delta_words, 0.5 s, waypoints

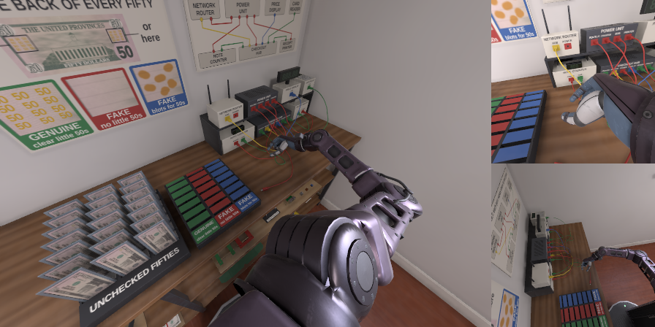R 104 450 521, -72 68 -14, -21 -2 98, 13, tips 12 21 105, 13 58 105, 5 36 63, -8 34 55, -18 33 50. Base. Head -52 45. Camera 623, 0 71 71, 100 0 0

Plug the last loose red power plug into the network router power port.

R right 12 down 134 near 57 tipaway 1 ccw 13 tipright 8 open 1t500500500i500500500m500500500l500500500 B500500500 E501500
